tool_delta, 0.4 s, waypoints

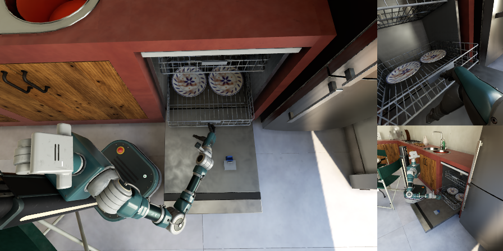R 56 1163 311, -43 61 67, 81 -7 58, 96, tips 15 -12 123, 21 103 125, 4 106 125, -13 107 122, -28 104 102. Camera 1449, -2 96 28, 100 2 0

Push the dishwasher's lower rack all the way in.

R538543553500500500500t500500500i502507497
